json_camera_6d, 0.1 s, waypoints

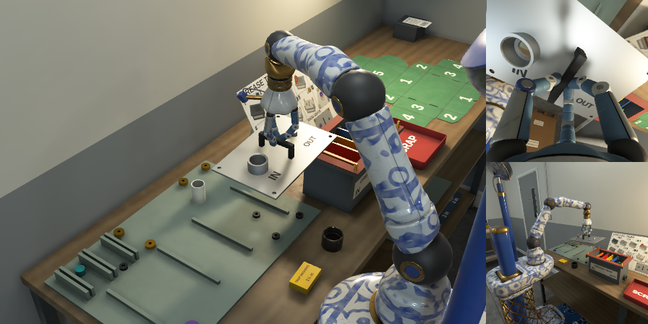R 89 -62 1416, 0 81 59, 59 -48 65, 7, tips 0 -18 147, 5 7 144, -6 7 143. Base. Camera 1057, -1 -81 -59
{"arm": {"position": [0.089, -0.062, 1.416], "rotation": [-0.809, -0.344, 0.477, 0.588, -0.480, 0.651], "gripper": 0.007, "thumb": [0.000, -0.018, 0.147], "index": [0.005, 0.007, 0.144], "middle": [-0.006, 0.007, 0.143]}, "base": [0.000, 0.000, 0.000]}

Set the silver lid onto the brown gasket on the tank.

{"arm": {"position": [0.137, -0.078, 1.433], "rotation": [-0.812, -0.342, 0.473, 0.584, -0.479, 0.656], "gripper": 0.004, "thumb": [0.000, 0.005, 0.134], "index": [-0.012, -0.007, 0.129], "middle": [0.009, -0.005, 0.130]}, "base": [0.000, 0.000, 0.000]}
